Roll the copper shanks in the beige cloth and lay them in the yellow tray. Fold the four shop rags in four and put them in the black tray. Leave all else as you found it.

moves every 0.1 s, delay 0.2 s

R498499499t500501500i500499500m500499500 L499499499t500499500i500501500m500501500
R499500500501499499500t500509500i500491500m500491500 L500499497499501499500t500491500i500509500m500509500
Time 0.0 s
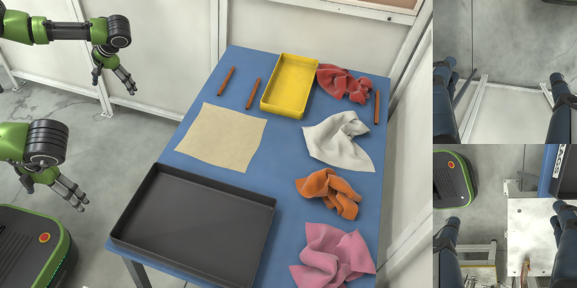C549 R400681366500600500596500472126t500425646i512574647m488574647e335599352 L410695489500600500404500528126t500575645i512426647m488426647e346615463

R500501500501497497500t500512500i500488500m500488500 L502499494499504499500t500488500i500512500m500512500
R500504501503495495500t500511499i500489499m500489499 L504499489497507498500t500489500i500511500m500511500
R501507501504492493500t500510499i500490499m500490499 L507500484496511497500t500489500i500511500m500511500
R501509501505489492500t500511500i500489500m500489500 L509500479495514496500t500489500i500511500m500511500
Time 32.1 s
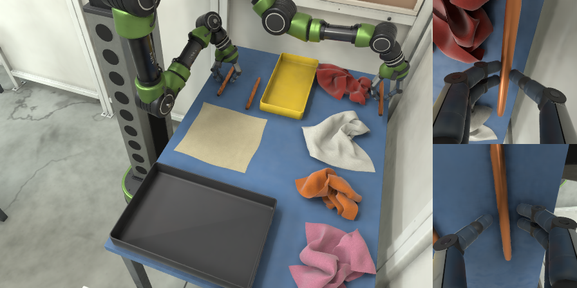C549 R510717527500600500406500534034t500474645i512525647m488525647e450688464 L650706487500600500595499469009t500514645i512487646m488487646e555652530

R499504500
R499500500
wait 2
Rt500500501
hold
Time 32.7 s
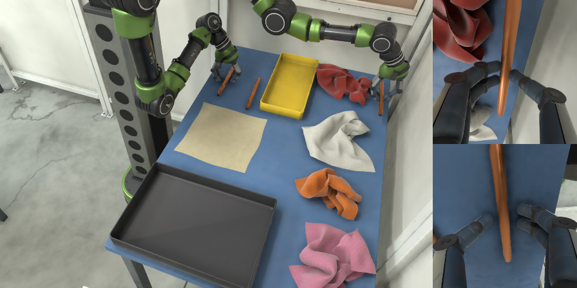C549 R510717527500600500406500534034t500474645i512525646m488525646e450688464 L650706487500600500595499469009t500514645i512487646m488487646e555652530

hold
R499500500t500502500i500498500m500498500
Rt500505500i500495500m500495500
hold
Rt500505500i500495500m500495500
Rt500505500i500495500m500495500
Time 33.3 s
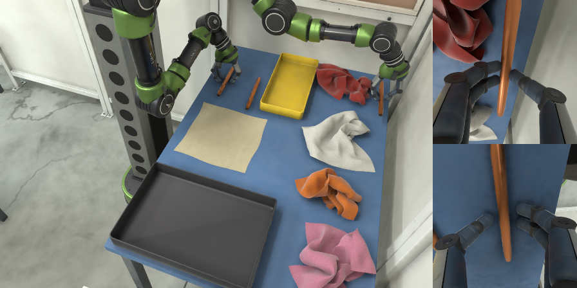C549 R510717527500600500406500534031t500475646i512524647m488524647e450688464 L650706487500600500595499469009t500514645i512487646m488487646e555652530

Rt500505500i500495500m500495500
Rt500505500i500495500m500495500
Rt500505500i500495500m500495500 Lt500482493m500520491
Rt500505500i500495500m500495500
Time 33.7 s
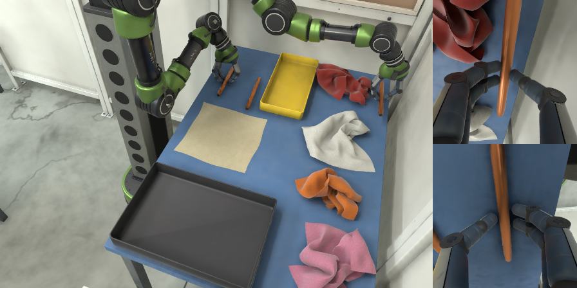C549 R511717527500600500406500534019t500481646i512518647m488518647e450688464 L650706487500600500595499469009t500514645i512487646m488487646e555652530

Rt500501500i500495500m500495500
Rt500503499i500498499m500498499
Rt500512495i500492496m500492496 Lt500480491i500514494m500516492
Rt500520490i500486493m500486493
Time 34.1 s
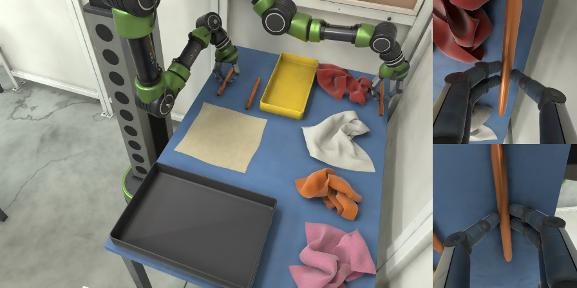C549 R511717527500600500406500534013t500484646i512514647m488514647e450688464 L650706487500600500595499469009t500515646i512489645m488489645e555652530

Rt500523489i500484493m500484493
Rt500521489i500484493
Rt500521490
hold
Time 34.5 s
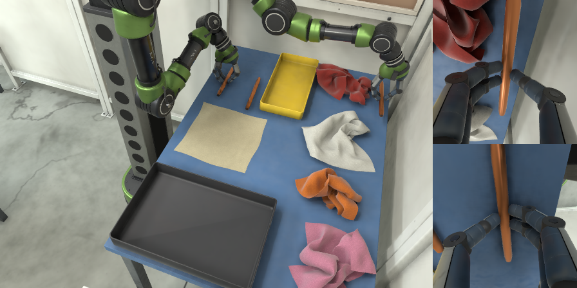C549 R511717527500600500406500534010t500486645i512513646m488512646e450688464 L650706487500600500595500469009t500515646i512489645m488490645e555652530

Rt500520490m500484493
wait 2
R499496500
R499493500
R499488500
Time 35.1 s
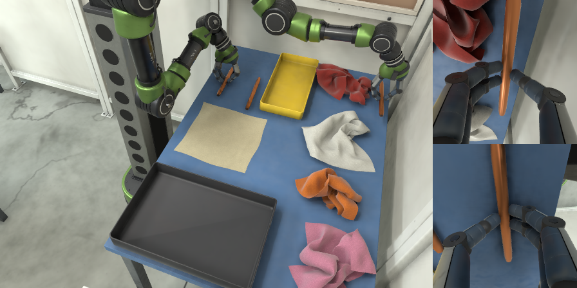C549 R510717527500600500406500534009t500486644i512513646m488513646e450688464 L650706487500600500595499469009t500515646i512489645m488490645e555652530

R499485500
R499482500
R499481500
R499483500
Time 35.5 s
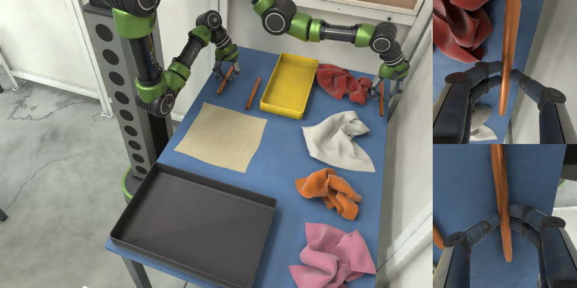C549 R510715527500600500406500534009t500486644i512513646m488513646e450688464 L650706487500600500595499469009t500515646i512489645m488490645e555652530

R499487500
R499491500
hold
hold
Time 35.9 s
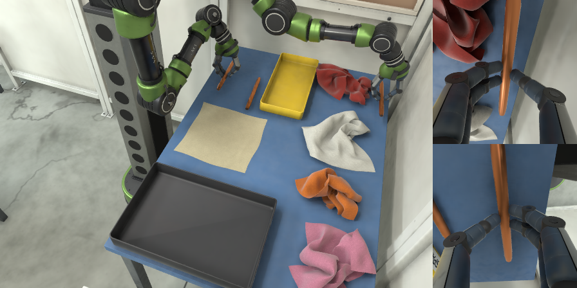C549 R510710527500600500406500534009t500486644i512513646m488513646e451688466 L650706487500600500595499469009t500515646i512489645m488490645e555652530

hold
hold
R499497500 L499496500t500479490i500513494
R499490500e500491500 L499489500e501490499
R499481500e500482500 L499480500e501481499
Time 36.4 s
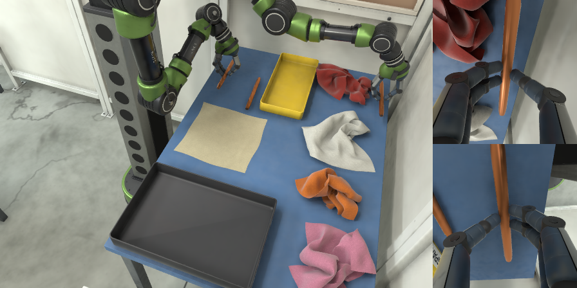C549 R511708527500600500406500534009t500486644i512513646m488513646e451688466 L650706487500600500595499469009t500515646i512489645m488490645e555652530

R499472500e501475501 L498470500e501473499
R498466500e501472502 L498465500e501471499
R498467500e501472502 L498466500e501470499
R499469500e501472501 L498469500e502470499
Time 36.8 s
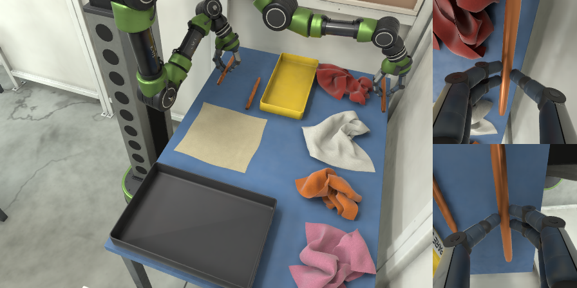C549 R511702527500600500406500534009t500486644i512513646m488513646e452684467 L650700487501600500595499469009t500515646i512489645m488489645e555648530

R499474500e500472499 L499473500e501470499
R499480500e499474498 L499479500e501472499
hold
hold
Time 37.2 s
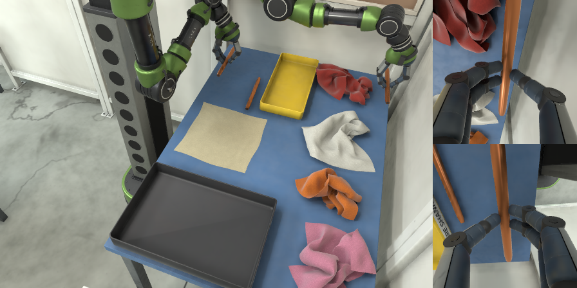C549 R511693527500600500406500534009t500486644i512513646m488513646e452674467 L650690487500600500595499469009t500515646i512489645m488489645e555639530

hold
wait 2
R500498500
R501498501 B499498500
R502498502 B498497500
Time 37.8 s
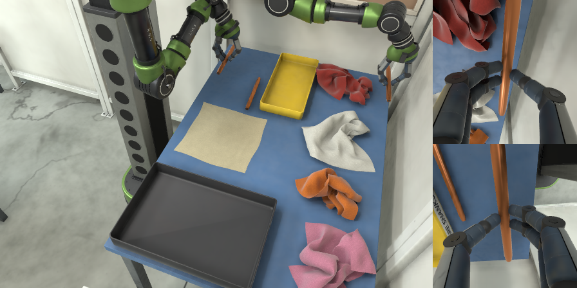C549 R511691527500600500406500534009t500486644i512513646m488513646e451670466 L650689487500600500595500469009t500515646i512489645m488489645e555634530

R504498503 B496496500
R505498503t500519491i500483492m500483492 B495495500
R507499505 B494493500
R509499506 B494492500
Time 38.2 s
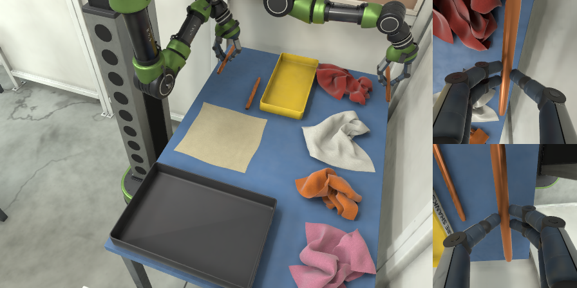C549 R510691527500600500406500534009t500486644i512513646m488513646e451670467 L649689486500600500595500469009t500515646i512489645m488489645e554634529

R511499507 B493491500
R513498507500500499500 B492490500
R514498508 B492489500
R514498509 B491489500
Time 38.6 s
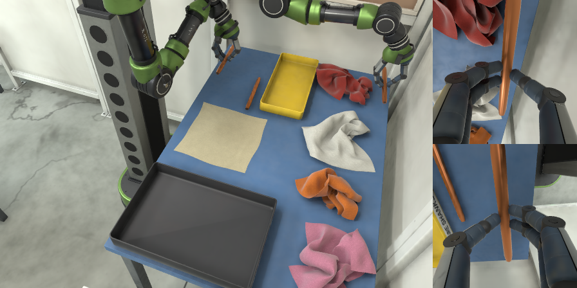C549 R510691527500600500406500534009t500486645i512513646m488512646e449670467 L645689484500600500595499469009t500515646i512489645m488489645e550634527

R515498510 B490488499
R516499510 B490487499
R517499511 B490487500
R518499510 B490487500
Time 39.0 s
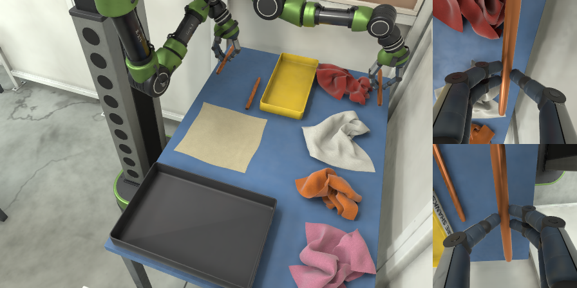C549 R510691526500600500406500534009t500486645i512513646m488512646e447669468 L640689481500600500595500469009t500515646i512489645m488489645e545634524

R518498511 Li500512495 B489487500
R517498511 B490487500
R517498511 B490487500
R517499510 B490487500
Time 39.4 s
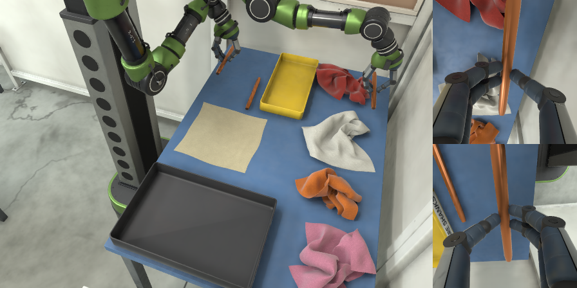C549 R510691526500600500406500534009t500486645i512513646m488512646e445668469 L634689477500600500595499469009t500515646i512489645m488489645e539634521

R517498510 B490488500
R515498509 B491489500
R514498510 B491489500
R514499509 B492490500
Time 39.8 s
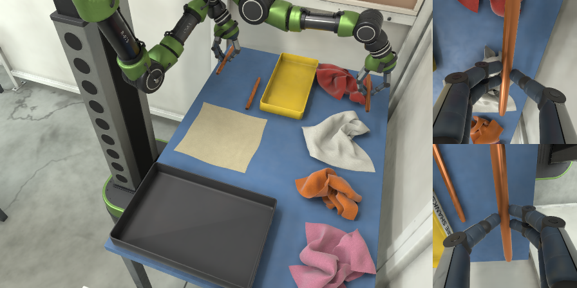C549 R510691526500600500406500534009t500486645i512513646m488512646e443666469 L628689474500600500595499469009t500515646i512489646m488489645e533634517

R512499508 B493491499
R511498506 B494492499
R509498505 B494493500
R508498505 B495494500
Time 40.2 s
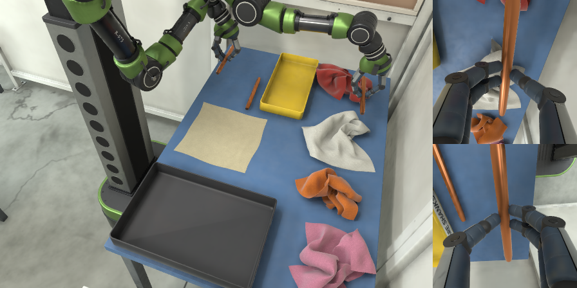C549 R510691526500600500406500534009t500486645i512513646m488512646e441664470 L623688471500600500595499469009t500515646i512489646m488489645e528634514

R505499504 B497496500
R504499503 B498497500
hold
hold
